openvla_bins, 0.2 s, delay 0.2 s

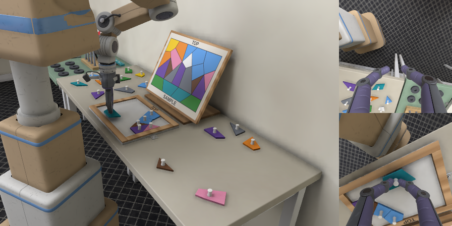R -220 -17 1090, -2 89 45, -9 -45 89, 6, tips 0 -11 146, 0 12 147. L -657 -258 1269, -2 89 45, -74 -32 59, 25, tips 0 21 146, 0 -21 146. Base. Camera 528, 2 -89 -45

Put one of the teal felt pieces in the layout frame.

127 129 128 128 128 128 0 128 128 128 128 128 129 128 128 128 128 128 128 50 128 128 128 128 128 128 128 128 128
